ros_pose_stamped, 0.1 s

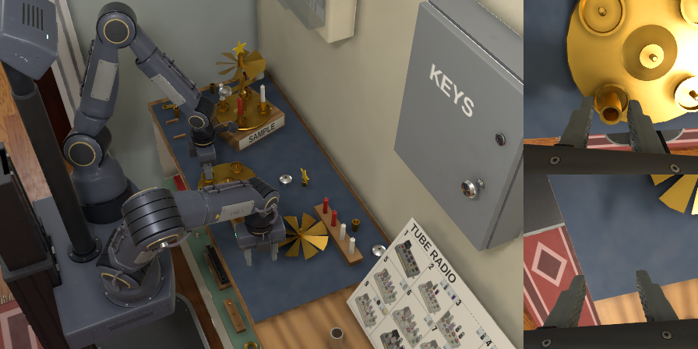R 362 -260 136, 0 0 -100, 98 -17 0, 51. L 363 144 58, 0 1 -100, -18 -98 -1, 34. Base. Camera 34 -1103 1386, 26 64 -73, 92 -40 -3
right_pose: {position: {x: 0.3616, y: -0.2600, z: 0.1359}, orientation: {x: -0.766, y: -0.642, z: -0.001, w: 0.002}}
right_gripper: {position: 0.0513}
left_pose: {position: {x: 0.3629, y: 0.1435, z: 0.0579}, orientation: {x: -0.996, y: 0.088, z: 0.001, w: 0.004}}
left_gripper: {position: 0.0340}
base: {forward: 0.0000, left: 0.0000, turn_left: 0.000}

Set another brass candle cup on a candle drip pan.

right_pose: {position: {x: 0.3611, y: -0.2599, z: 0.1356}, orientation: {x: -0.766, y: -0.642, z: -0.001, w: 0.002}}
left_pose: {position: {x: 0.3628, y: 0.1428, z: 0.0628}, orientation: {x: -0.996, y: 0.088, z: 0.000, w: 0.004}}
